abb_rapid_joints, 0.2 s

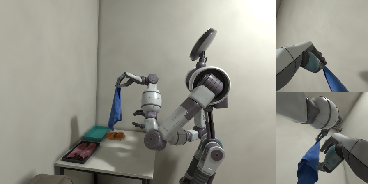R joints -2 12 -37 115 35 43 -42, 493 45 298, 98 20 9, -8 -7 99, 49, tips 21 23 153, 30 92 155, 6 93 154. L joints 46 9 -37 135 -41 -98 32, 625 89 546, 72 29 -63, -59 -22 -78, 0, tips 20 -54 152, 35 -62 155, 5 -59 154. Torso joints 553. Base. Camera 266 1401 704, 16 -98 -14, -98 -17 6
T_ROB_R: MoveAbsJ [-1.5,12.1,-37.3,114.7,34.6,43.4,-42.3], vmax, fine, tool0;
T_ROB_R: g_MoveTo 49.0;
T_ROB_R: Set_thumb [21.0,23.1,153.1];
T_ROB_R: Set_index [29.9,92.3,154.7];
T_ROB_R: Set_middle [5.9,92.7,154.4];
T_ROB_L: MoveAbsJ [46.2,9.5,-37.3,135.3,-41.4,-98.1,31.9], vmax, fine, tool0;
T_ROB_L: g_MoveTo 0.0;
T_ROB_L: Set_thumb [19.9,-53.8,152.1];
T_ROB_L: Set_index [34.7,-61.6,154.7];
T_ROB_L: Set_middle [5.3,-59.0,153.9];
Set_torso [552.8];
Set_base [0.0,0.0,0.0];

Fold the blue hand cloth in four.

T_ROB_R: MoveAbsJ [2.5,9.8,-38.8,109.9,29.7,49.9,-42.2], vmax, fine, tool0;
T_ROB_R: g_MoveTo 47.1;
T_ROB_R: Set_thumb [21.0,24.1,153.1];
T_ROB_R: Set_index [30.0,91.3,154.8];
T_ROB_R: Set_middle [5.8,91.7,154.4];
T_ROB_L: MoveAbsJ [47.7,9.0,-37.0,135.4,-41.3,-98.5,31.3], vmax, fine, tool0;
T_ROB_L: Set_thumb [24.0,-73.8,143.3];
T_ROB_L: Set_index [29.0,-45.0,147.6];
T_ROB_L: Set_middle [6.1,-53.0,149.9];
Set_base [0.0,-0.1,0.0];
